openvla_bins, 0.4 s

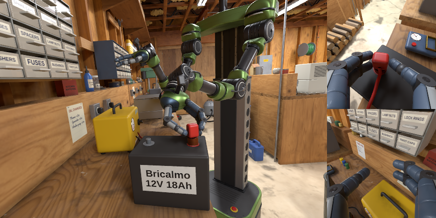R -189 -208 705, -68 44 -59, -71 -21 67, 42, tips 0 -30 145, 12 29 146, -12 29 147. L 71 53 404, 32 70 -64, -94 17 -30, 28, tips 0 22 144, 12 -23 147, -12 -23 146. Camera 1194, -7 -98 -19

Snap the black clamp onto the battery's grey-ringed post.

128 128 128 128 128 128 84 128 128 128 128 128 128 128 128 128 127 123 129 127 128 127 83 128 133 129 128 123 128 128 125 128
